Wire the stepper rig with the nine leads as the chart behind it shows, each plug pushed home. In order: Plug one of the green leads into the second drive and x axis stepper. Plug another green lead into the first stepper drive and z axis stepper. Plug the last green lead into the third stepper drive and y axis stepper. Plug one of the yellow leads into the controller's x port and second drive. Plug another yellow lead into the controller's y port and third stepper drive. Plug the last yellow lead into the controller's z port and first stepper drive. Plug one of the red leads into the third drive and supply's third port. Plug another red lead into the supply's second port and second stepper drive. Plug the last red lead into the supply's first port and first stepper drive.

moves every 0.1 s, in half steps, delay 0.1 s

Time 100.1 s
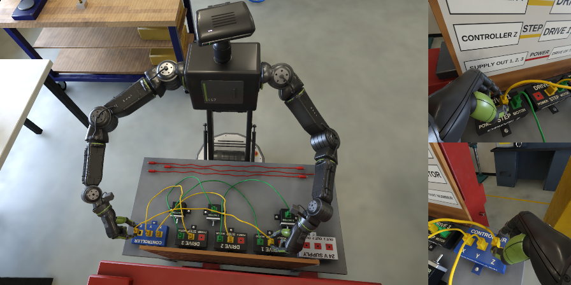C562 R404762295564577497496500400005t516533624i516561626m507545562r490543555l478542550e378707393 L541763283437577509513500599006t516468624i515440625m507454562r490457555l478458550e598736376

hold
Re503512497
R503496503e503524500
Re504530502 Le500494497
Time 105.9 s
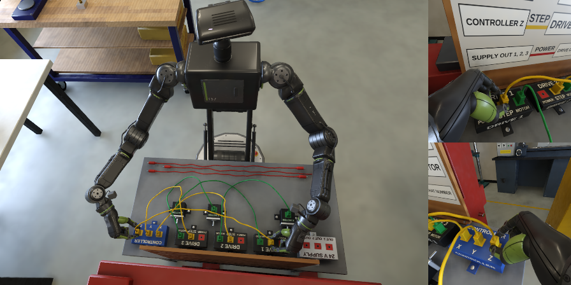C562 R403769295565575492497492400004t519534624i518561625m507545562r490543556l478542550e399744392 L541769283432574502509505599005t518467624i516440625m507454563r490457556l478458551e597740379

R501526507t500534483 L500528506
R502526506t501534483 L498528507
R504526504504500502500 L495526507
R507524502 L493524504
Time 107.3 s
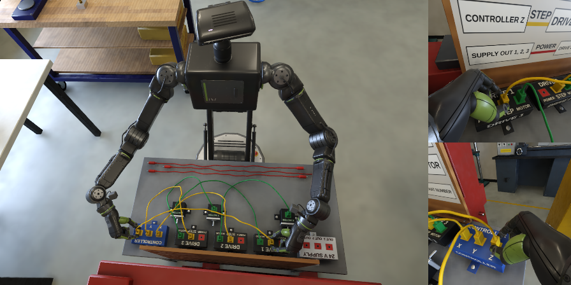C562 R404769295565576492497492400005t519534624i515562626m507545562r490543556l478542550e399745392 L541770284433574503509504599006t519468624i516439625m507454563r490457556l478458551e598740379

R501500504t500496500i500505500 Lt500504500i499496500
Rt498492500i500507500m500499505r500498503l500498503 Lt498507500i499493500m500502504r500502503l500500503
R497492503t497493500i500504500m500499506r500499503l500499503 L503492503t497505501i499495500m500503505r500501503l500501504
R483476505t497496500i500501500m499500506r500498506l501498506 L520476501m500501505r500502507l501503506
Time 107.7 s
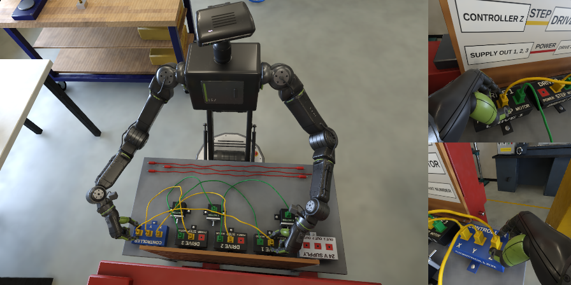C562 R404770295565576493497493400015t518527624i515569626m507544565r490542558l478541552e399745393 L541771284433575504509503599014t518474624i515433626m507456565r490458558l478458552e598740379

R470456508m499500506r500499504l501499503 L535454501m500500503r500500504l500501503
R462432512500500503500m500500502l500500502 L542432505499500499500m500500502r500500504l501502503
R462414517500500506500m500500502r500500502l500500502 L540414512499500496500m500500502r500500502l501501503
R464406529499502508500m500500502r500500502 L536402519498498491500m500500502r500500502e539450505
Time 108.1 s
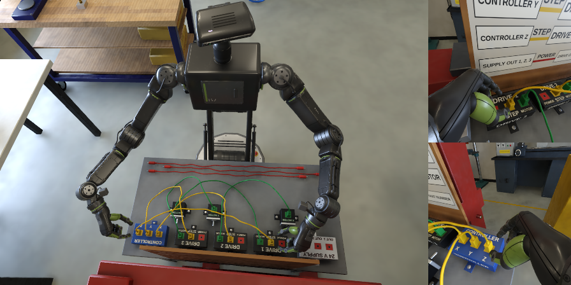C562 R397759297564577493497493400017t516525624i516569626m506544571r490541562l478540556e395741393 L548760284434575503509504600017t516475625i515431626m507457569r490459563l478460557e602736380

R465406542498504513500r500500502 L531402529495498486500m500500502r500500502
R466426564497504521500m500500502r500500502l500500502 L514420546494496476500m499500502r500501501
R472448586497504530500 L495442561492496467500m499500502r500501501
R477468601498506534500m500500501r500499501 L482464567489496464500m500500502
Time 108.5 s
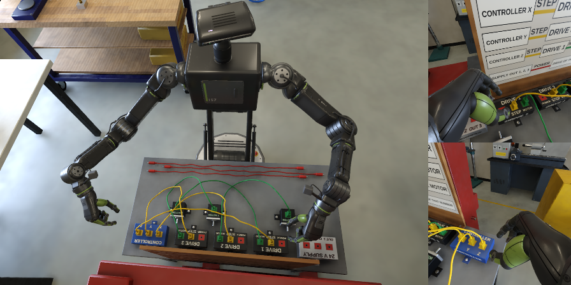C562 R390743305555583490495491401017t516525624i516569626m506544573r490541565l478539558e387737399 L553743290443582500508506600016t516475625i515431626m507457571r490459565l479461559e611725383

R481482605496506535500 L477478568489494464500i500501500m500500502
R482488604496506535500l501500500e473508599 L475488565492494464500
R484488602498506537500e481508594 L473490564492496464500m500499502
R484488602498506537500e492510590 L475488562491496463500
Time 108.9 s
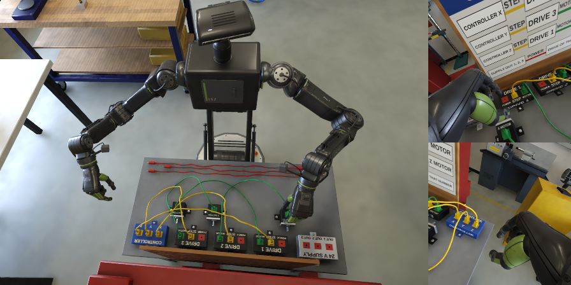C562 R384738330527595484492486401017t516525624i516569626m506544574r490540566l479539559e379739421 L549738306471595490505512599016t516475625i515431626m506457573r490460566l479461559e616720387

R482490604498506537500e503516585 L476488564491494463500
R481490605498506537500e514522579 L475490565491494463500
R482490604498508537500e524528572 L475492565491496463500
R481490605498508540500e534532572 L473490566491496463500
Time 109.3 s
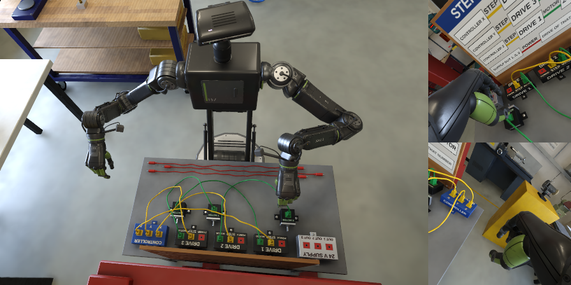C562 R379736352499598480492480402017t516525624i516569626m506544574r490540566l479539559e379742439 L545736319499598482505518598016t516475625i515431626m506457574r490460566l479461559e614719382

R481492602499506538500 L473490564492496464500
R483494592499506533500 L475492557493496468500e447494446
R485494580500506527500 L479494548495496473500e461454447
R490496552500504516500 L490496531497496481500e481446463
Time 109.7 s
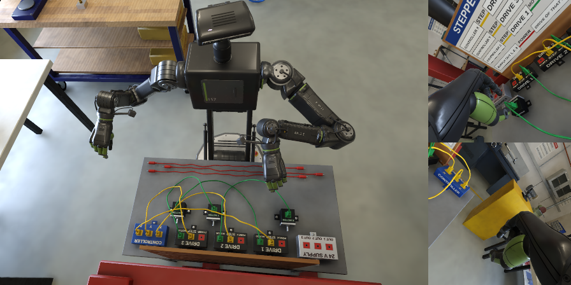C562 R374734372473594479492476403017t516525624i516569626m506544574r490540566l479539559e388750454 L540734332523594475507524597016t516475625i515431626m506456574r490460566l479461559e605719372

R496500522501502507500 Le492470485
hold
hold
hold
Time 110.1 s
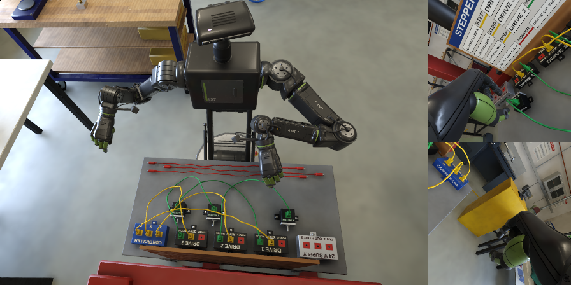C562 R373734377467592479492476403017t516525624i516569626m506544574r490540566l479539559e392752459 L539734334529592475506525597016t516475625i515431626m506456574r490460566l479461559e602712368

hold
B500502502
B499510510
B498523522
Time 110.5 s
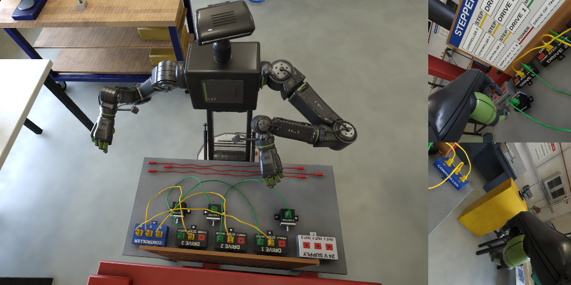C562 R373735376468592479493476403017t516525624i516569626m506544574r490540566l479539559e392752458 L540733334529592475506524597016t516475625i515431626m506456574r490460566l479461559e602712368

R511492501 B497536534
B495546544
B494553551
B493557555
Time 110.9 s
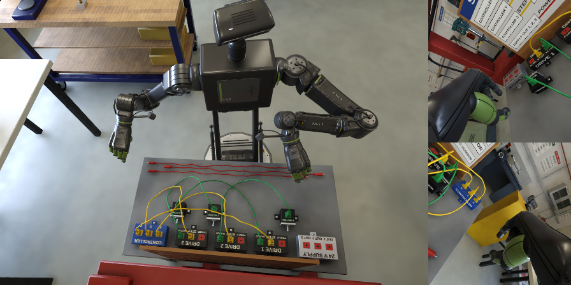C562 R399734363470592476504476403017t516525624i516569626m506544574r490540566l479539559e405751448 L569734340532592479495524597016t516475625i515431626m506456574r490460566l479461559e624712380

B493558556
B494553552
B495546545
B496536536
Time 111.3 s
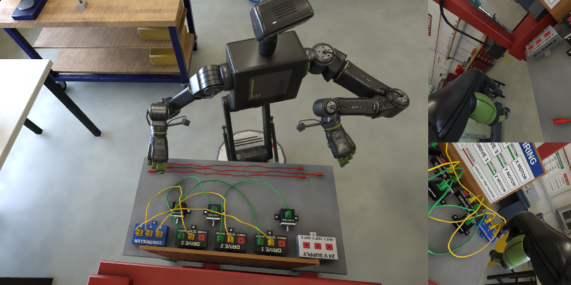C562 R438734350474592471519476405017t516525624i516569626m506544574r490540566l479539559e430752435 L610734355534593484480524595016t516475625i515431626m506456574r490460566l479461559e657712401

B497524524
B499512511
hold
hold
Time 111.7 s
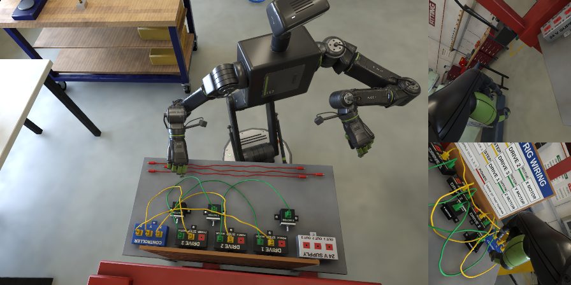C562 R453734347476592470525476406017t516525624i516569626m506544574r490540566l479539559e442752430 L624734362535593486474524593016t516475625i515431626m506456574r490460566l479461559e671712414

hold
hold
hold
hold
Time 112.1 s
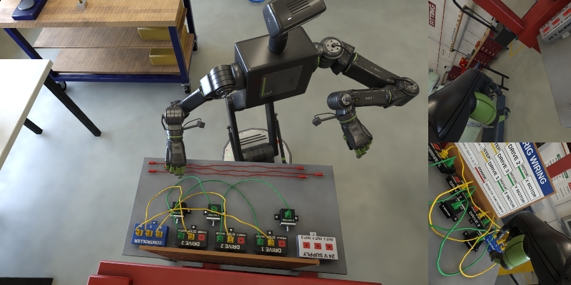C562 R451734346476592470525476406017t516525624i516569626m506544574r490540566l479539559e442752430 L623734361536592486474524594016t516475625i515431626m506456574r490460566l479461559e671712414

hold
hold
R474506504502506509500t499502501i499496500 L472512498505504493500t499496500i500503500e486460467
R448514508506512519500t500504500i500495499 L444526494508508485500t500490498i501510498m500500499e465424430
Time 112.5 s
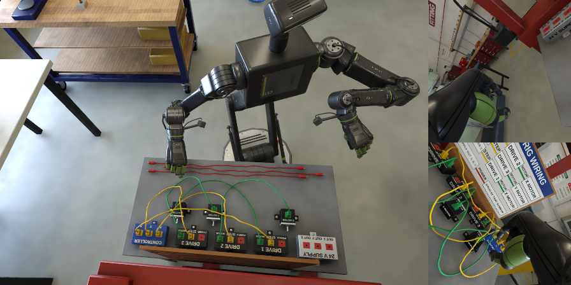C562 R451734346475592470525476406017t516525624i515569626m506544574r490540566l479539559e442752430 L622734362536592486474524594016t516475625i515431626m506456574r490460566l479461559e671712414

R429520510508516525500t501516496i502483495m500500498r500501498l500500498 L427534490511510479500t500498499i501503499m499500500e438416408
R419524511510518526500t500507498i501493498m500499500r500501500l500499500 L418540489514510477500t500501500i500499500e407426401
R417528515510520529500t501514496i502487496m500500498r500500498l500500499 L416542489514512474500i499497501e390440405
R421530522508520530500t499493502i498509503m500500502r500500501l500500501 L414542490513512475500e382460418
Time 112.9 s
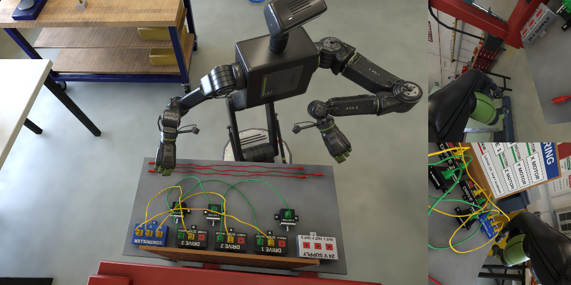C562 R434739349456587480516486402000t516536622i517556623m506543573r490541565l479539559e441750434 L606742359550586491485518597010t515471624i516435625m506456574r490460566l479461559e658696396

R428540534508520530500 L415544492514512477500e377482433
R439548546510520529500t499490503r500500502 L415542492514512477500m501500500e377494446
R454558557510516526500 L418546492514514477500e384512459
R465566560507514523500i500501500 L424554492513514478500e391534471
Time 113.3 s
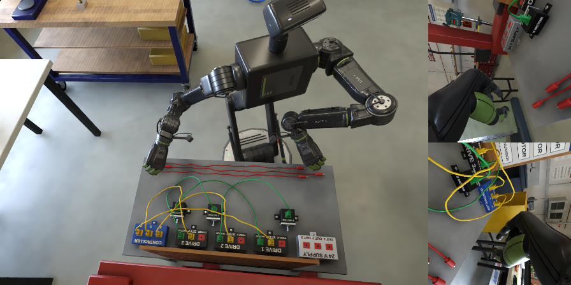C562 R418749357436577495503496400010t515529624i515564625m506544575r490540566l479539559e444752444 L588752357565576495497509600012t515472624i515435625m506456574r490460566l479461559e631690380

R480580550506514522500 L445570495511512479500t500499500
R489588533506512519500 L466578498510508484500e447572494
R496582517505508514500 L484572500506506489500e473580503
R501562504502506509500 L497556500503506495500e493564507
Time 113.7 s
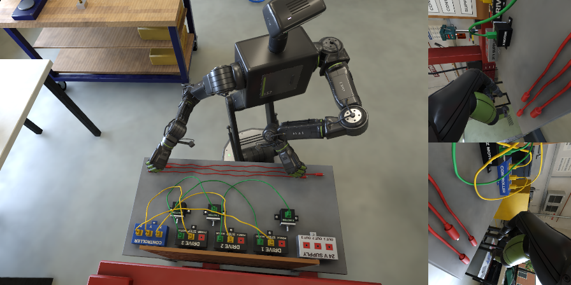C562 R413767366426567505494501400011t515528625i515565625m506544575r490540566l479539559e458756458 L577767356575566496505500600011t515472624i515435625m507456574r490460566l479461559e613701376

R504532499500504506500 L503530500500504497500
hold
R501498501 L500498503
hold
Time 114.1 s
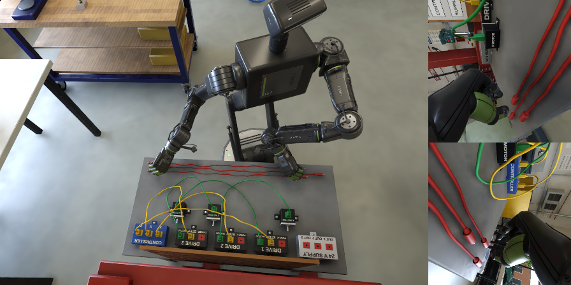C562 R413773366423564507492500400011t515528625i515565625m506544575r490540566l479539559e464760459 L577773356577564495507500600011t515471624i515435625m507456574r490460566l479461559e611709377

R500500503 L501500501
R497506503501498499500 L506506500501506501500
R493514504501496499500 L508512501501512501500e517510504
R493518504500496500500 L511516501500516500500e525522507
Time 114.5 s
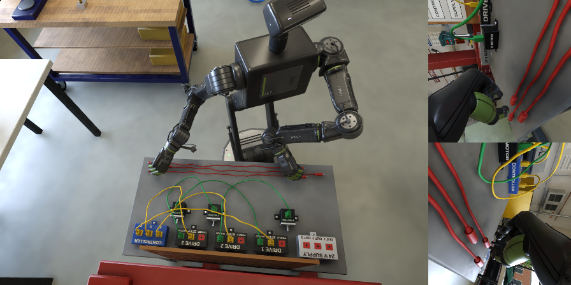C562 R412775366424564506493501400011t515528625i515565625m506544575r490540566l479539559e464759459 L577774355576564493510499599011t515471624i515435625m507456574r490460566l479461559e612709377

R497518503500496500500 L510522502500518500500e526528509
R500516503 L508522501500512500500e521526508
R501514501 L504520502e509526508
R501516501 L501514501500502500500e507524507
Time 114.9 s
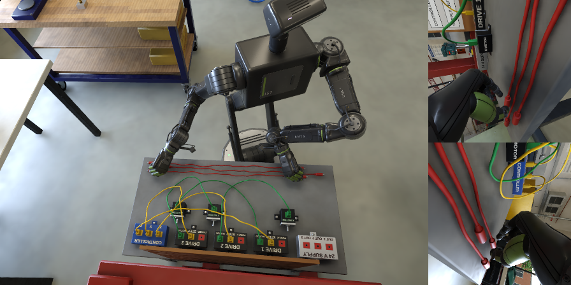C562 R411779367424564505495501400011t515528625i515565625m506544575r490540566l479539559e464759461 L579778355575564485520499598011t515471624i515435625m507456574r490460566l479461559e617715379

R500518500 L501506501e505516506
R503512500 L503500497e503506503
L502498493
L499500493
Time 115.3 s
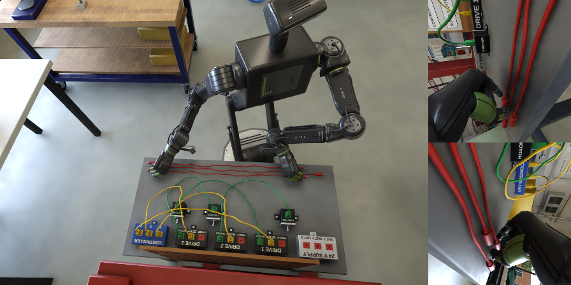C562 R411781366423564504495501400011t514528625i515564625m506544575r490540566l479539559e466759461 L579780355575564485521499598011t515471624i515435625m507456574r490460566l479461559e618718380

Ri500501500 L499502493
L499508493
Ri500502501 L500514494e502518506
Rt501500500 L503512497
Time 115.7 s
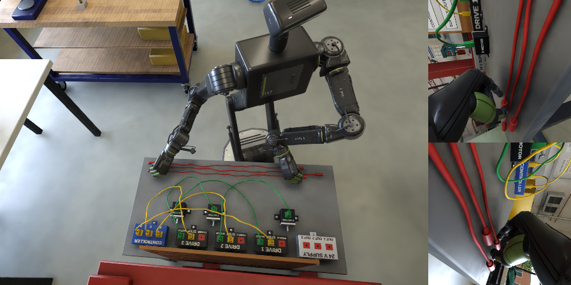C562 R411781366423564504495500400011t514528625i515564625m506544575r490540566l479539559e466759461 L578781353575564485521499598012t513473624i515435625m507456574r490460566l479461559e618718380

hold
Ri500502500 Lt504498500
Lt505498500
Rt502500499 Lt505497500
